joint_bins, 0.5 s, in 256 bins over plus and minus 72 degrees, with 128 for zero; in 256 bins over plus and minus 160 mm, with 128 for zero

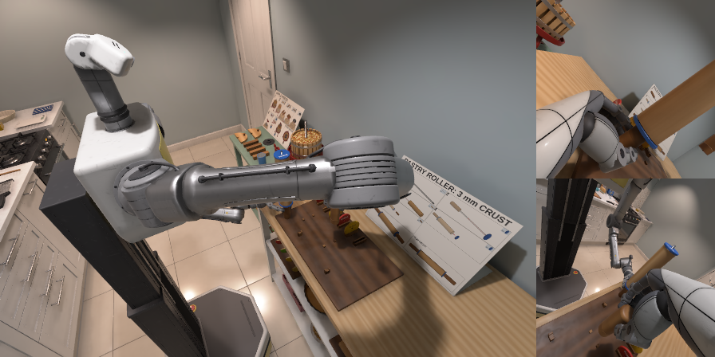R joints 95 60 -124 88 -21 55 66, 567 -203 1120, 0 0 -100, -45 89 0, 22, tips 15 30 134, 26 70 136, 7 69 136, -11 46 60. L joints -11 6 -23 82 -35 26 123, 501 49 926, 31 -95 1, -95 -31 -2, 24, tips 15 -28 134, 25 -68 135, 6 -69 135, -10 -68 131. Torso joints 907. Base. Camera 165 -694 1752, 27 73 -63, 90 -42 -10

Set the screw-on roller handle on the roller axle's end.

146 118 133 134 127 144 129 19 128 128 128 128 128 128 128 128 128 128 128 128 128 128 128 128 128 128 128 24 128 128 128 128 128 128 128 128 128 128 128 128 128 128 128 128
